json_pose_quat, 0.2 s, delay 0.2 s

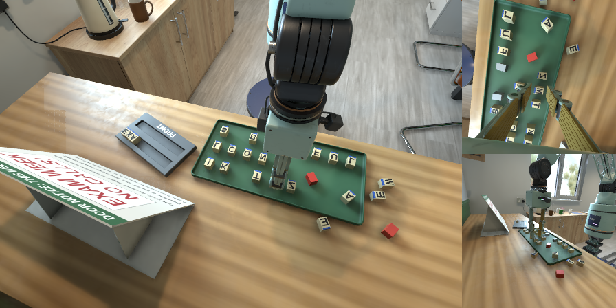R 871 98 64, 0 0 -100, 100 7 0, 44. Camera 1179 107 592, -51 -23 -83, -33 94 -5
{"arm": {"position": [0.871, 0.098, 0.064], "rotation": [0.001, 0.684, 0.730, -0.002], "gripper": 0.044}}

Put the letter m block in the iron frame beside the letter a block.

{"arm": {"position": [0.872, 0.099, 0.047], "rotation": [0.001, 0.680, 0.733, -0.002]}}
